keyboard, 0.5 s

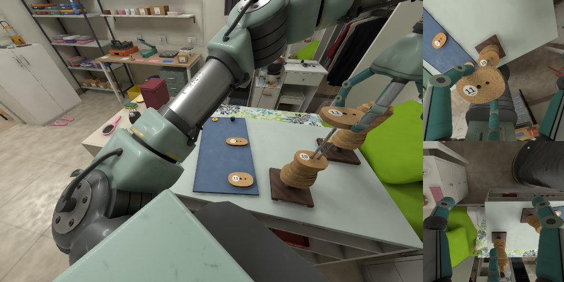R 568 111 -10, 0 100 0, -73 0 68, 142, tips 0 -82 147, 71 41 147, -71 41 147. L 336 186 265, -2 100 1, 98 2 -21, 123, tips 0 112 126, 42 -22 147, -43 -23 147. Base. Head 43 45. Camera 542, 0 71 71, 100 0 0

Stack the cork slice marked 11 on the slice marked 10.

L> d1 f3 s2 x15
